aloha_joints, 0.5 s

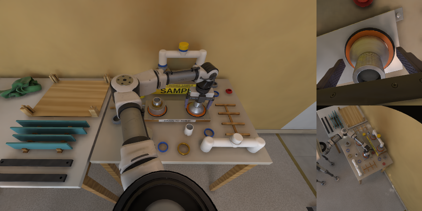R joints -31 91 96 94 -91 -84 116, 763 -147 854, 0 0 -100, 3 -100 0, 110. Torso joints 631. Base. Camera 249 9 1419, 66 8 -75, 11 -99 0
[-0.538, 1.589, 1.672, 1.634, -1.581, -1.472, 2.019, 1.00, 0.631, 0.000, 0.000, 0.000]

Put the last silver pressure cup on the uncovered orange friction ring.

[-0.715, 1.682, 1.557, 1.821, -1.681, -1.562, 2.007, 1.00, 0.631, 0.000, 0.000, 0.000]
